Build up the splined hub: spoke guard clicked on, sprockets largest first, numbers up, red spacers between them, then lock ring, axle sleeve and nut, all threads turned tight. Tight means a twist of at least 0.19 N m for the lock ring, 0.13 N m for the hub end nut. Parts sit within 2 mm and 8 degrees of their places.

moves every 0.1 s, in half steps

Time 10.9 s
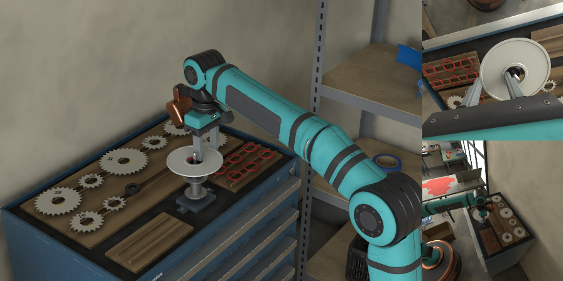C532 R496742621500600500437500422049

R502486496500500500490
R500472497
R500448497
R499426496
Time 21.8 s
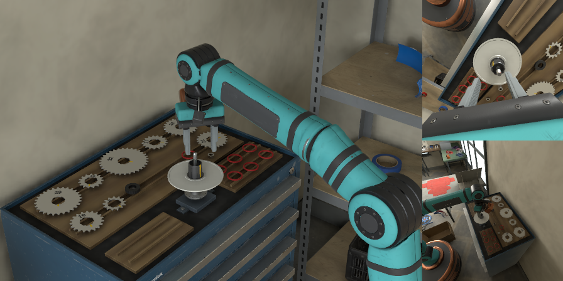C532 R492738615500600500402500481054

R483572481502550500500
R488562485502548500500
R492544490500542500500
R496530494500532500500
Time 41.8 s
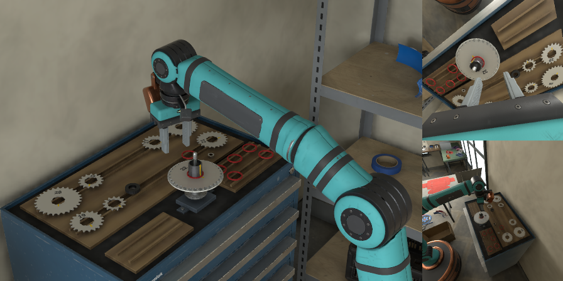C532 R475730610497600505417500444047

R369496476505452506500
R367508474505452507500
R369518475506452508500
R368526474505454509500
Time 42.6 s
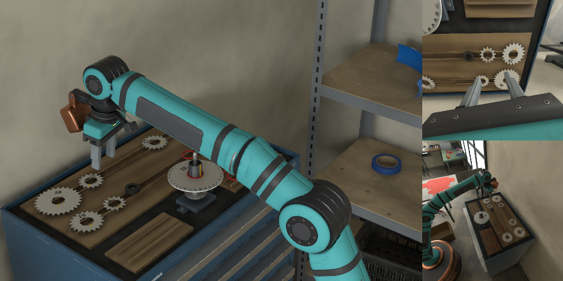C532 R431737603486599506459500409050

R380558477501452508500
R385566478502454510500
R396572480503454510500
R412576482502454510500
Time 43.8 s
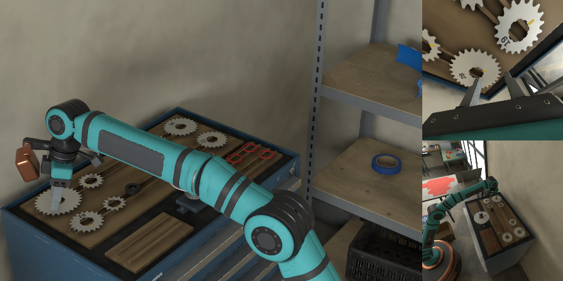C532 R402762598475597495520500402050

hold
hold
R503506496
R503514496
R503522496
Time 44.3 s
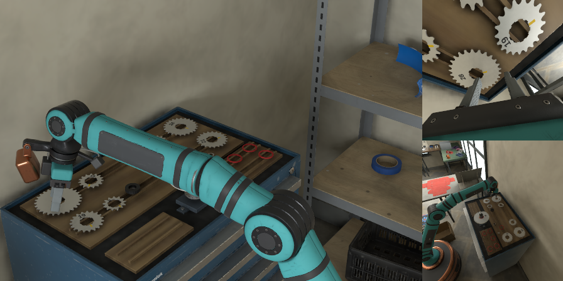C532 R402763598475597494520500402050

R502522498
R502518498
R502512498
R501506496
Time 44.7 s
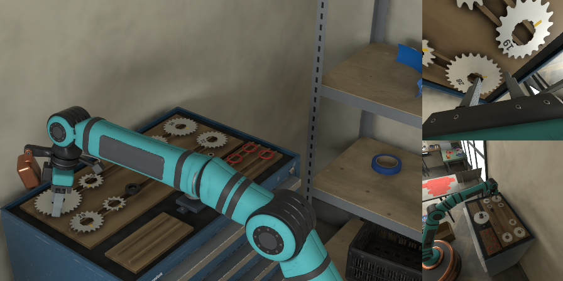C532 R402767598475597494520500402050

hold
hold
R500498498
R500498498500500500460
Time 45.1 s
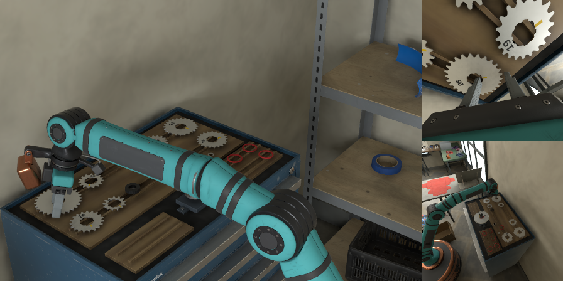C532 R402768598475597495520500402050

R500498498500500500460
R500498498500500500460
hold
R503492496
R503482496
R509462498500498500500
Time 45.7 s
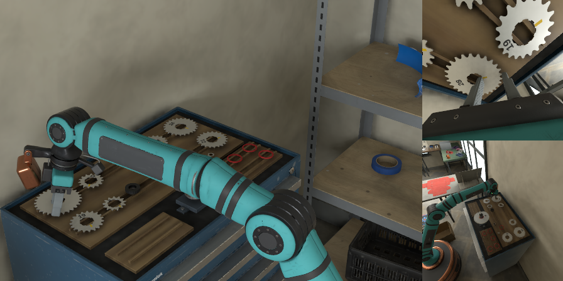C532 R402767598475597495520500402040

R523436499500496500500
R545414499502490500500
R573402501502484500500
R596398503502480500500
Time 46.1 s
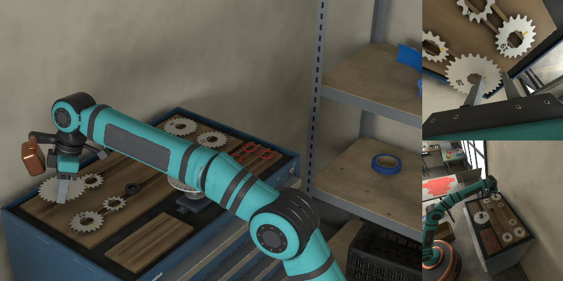C532 R406758598475597494523500403040

R613404504500480500500
R620412503500478500500
R625420504500478500500
R630426504500478500500
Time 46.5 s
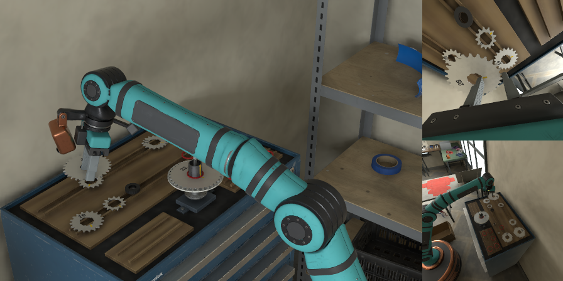C532 R427741600475596491536500407040

R633432505500478500500
R637436504501478498500
R638442507501478498500
R640448506501478498500
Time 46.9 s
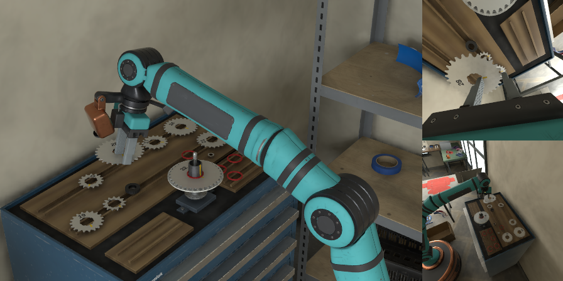C532 R446732601476596488547500412040

R642454507500478500500
R645464506500478500500
R648474506501478498500
R643492507501478498500
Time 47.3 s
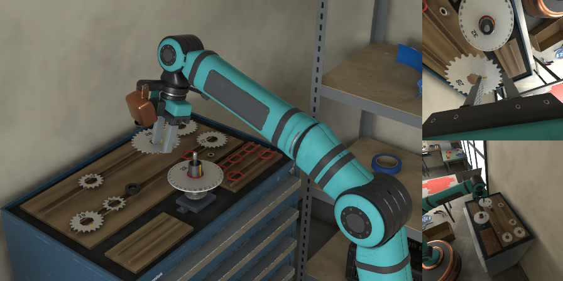C532 R472725602478596485559500419040

R634512506501478498500
R611534508501478498500
R583554506501478498500
R551566505501478499500
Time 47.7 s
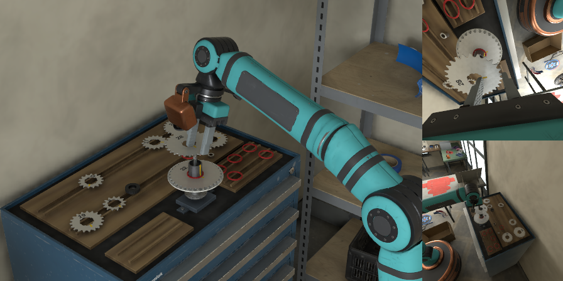C532 R492729604480596482569501427040

R526570505499478499500
R513560504500480500500
R504544504500484500500
R503526503
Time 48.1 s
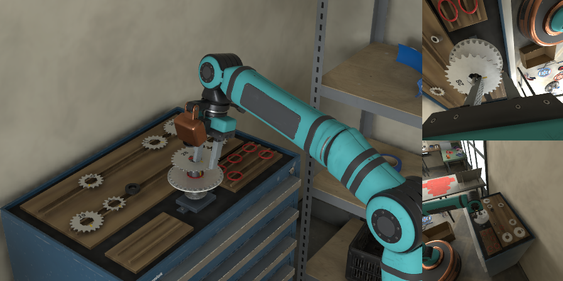C532 R495740605483596480577500436040

R503512500500494500500
hold
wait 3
R500498497
hold
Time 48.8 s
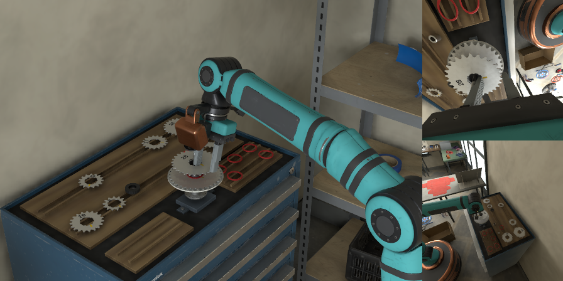C532 R495742605484596479578500438040

hold
R500498497502500499510
R502498499500500500503
hold
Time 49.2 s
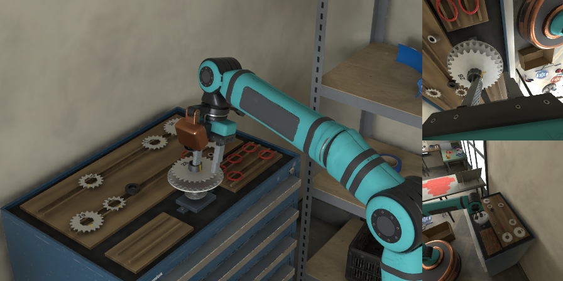C532 R495742605484597479578500438043

hold
hold
R500498497
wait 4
R502486496
R503474495503500500500
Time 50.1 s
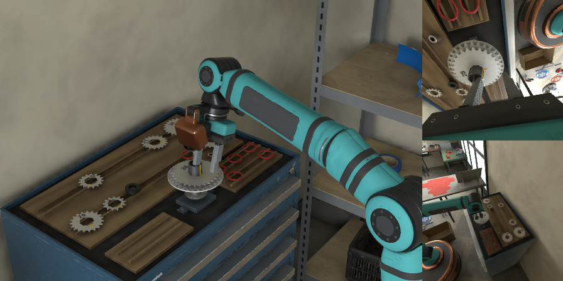C532 R495742605484596479578500438043

R505454493
R508440494504500499500
R503444508505500496500
R498458527508500494500
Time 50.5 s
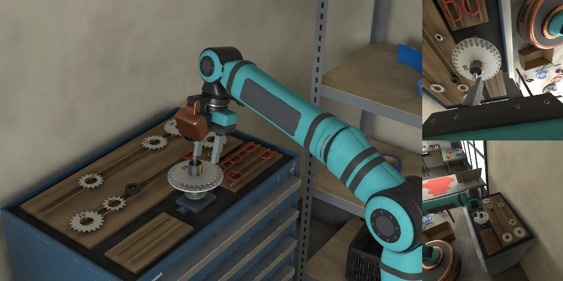C532 R496734605485597481578500438043

R488484558509500493500
R480508585509500493505
R477528605509500493500
R474544618509500493500
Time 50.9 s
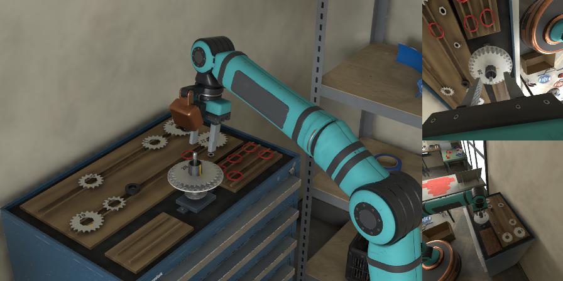C532 R493733615488598485578500438048

R473554621509500493500
R473560621509500493500
R474564618509500493500
R474568615511500494500
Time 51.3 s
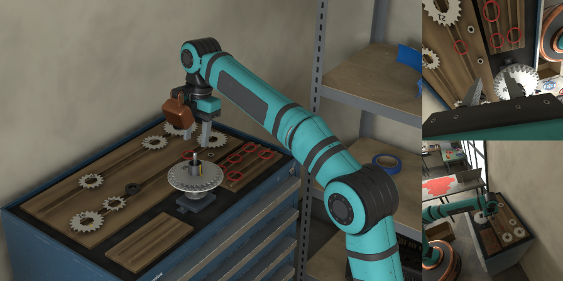C532 R489742636493599490578499438048

R475570610511502494500
R477570600511500494500
R482566583509500493500
R487558564509500492500
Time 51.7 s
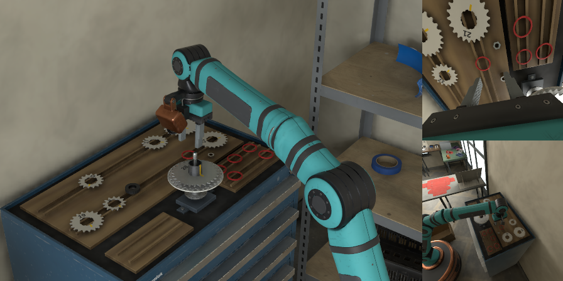C532 R484756655497600496578500438048

R493544539508500494500
R497530518507500497500
R499516506
hold
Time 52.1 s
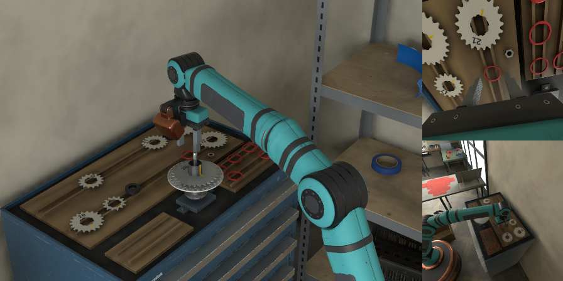C532 R483762661500600499578500438048

hold
hold
R502498496
hold
hold
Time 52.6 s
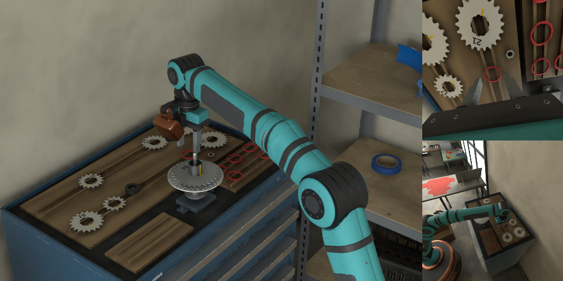C532 R483763661500600500578500438048

hold
R502508499
R503518498
R503528498
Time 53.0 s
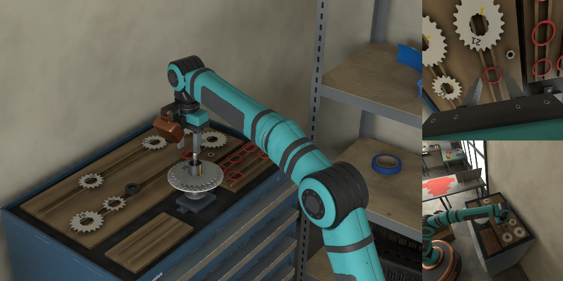C532 R483765661500600500578500438048

R502530499
R502526499
R502518499
R500508497
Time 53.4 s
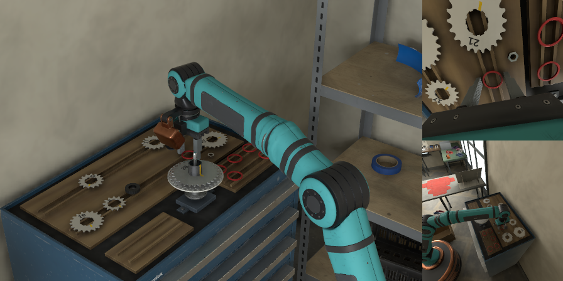C532 R483769661500600500578500438048

hold
hold
hold
R503498498502500499460
R503498498502500499460
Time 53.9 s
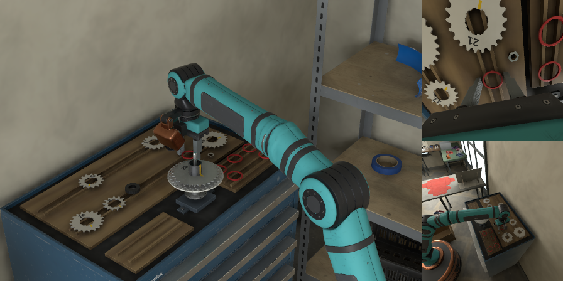C532 R483770661500600500578500438042

R503496498500500500460
R500496497500500500490
R500490497500500500490
R500480497500500500490
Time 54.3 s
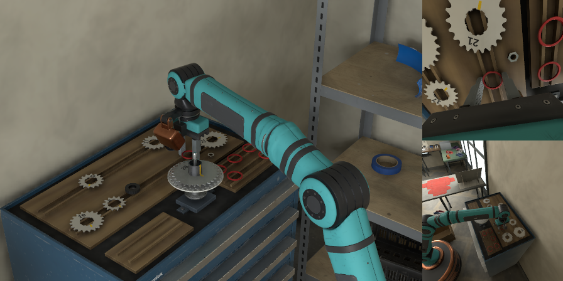C532 R483770661500600500578500438040

R502456493500504500500
R505428483500512500500
R505404465500522500500
R509386443500534500500
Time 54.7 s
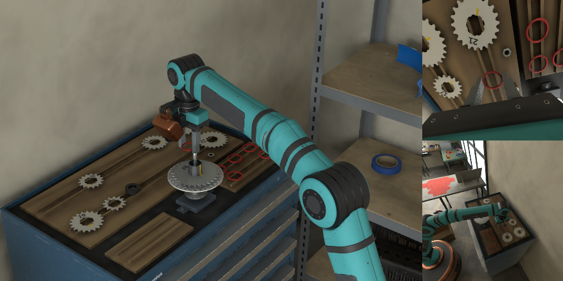C532 R483760659500600500574500433040

R510382421500540500500
R513384405500544500500
R515394393500546500500
R517406384500546500500
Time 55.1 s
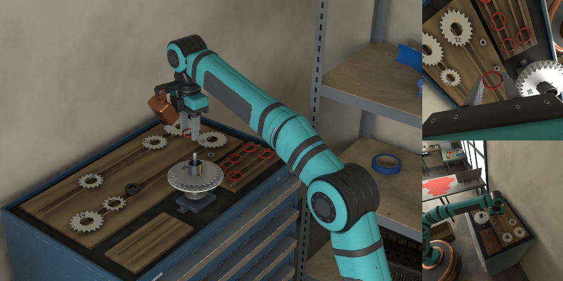C532 R485742645500600500556500417040

R517422376500546500500
R517438368500546500500
R516466374500546500500
R514500389499546502500
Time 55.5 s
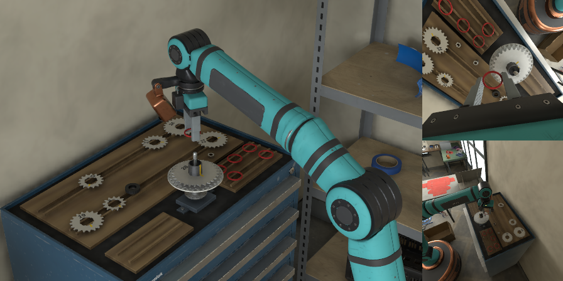C532 R487731624500600500532500405040

R513532413499548502500
R509556442499548502500
R507560467500542500500
R502548482500534500500
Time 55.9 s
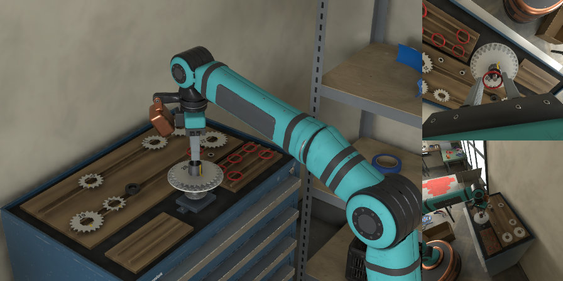C532 R489739613500600500506500400040

R503530490500524500500
hold
R502504496
hold
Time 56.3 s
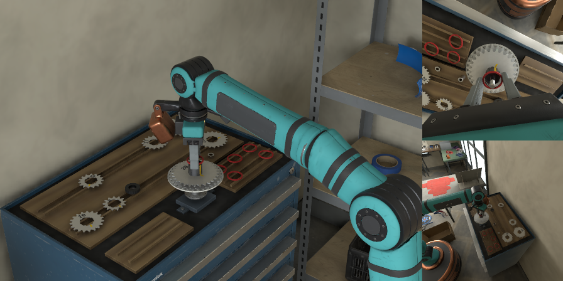C532 R489743612500600500495500400040

hold
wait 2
R502498498
R502502498
R502506498
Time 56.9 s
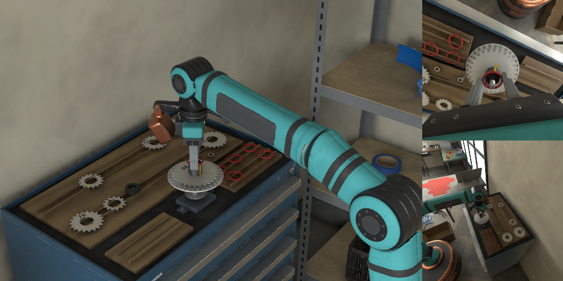C532 R489743612500600500495500400040

R502508498
R502510498
R500512498
R500512498
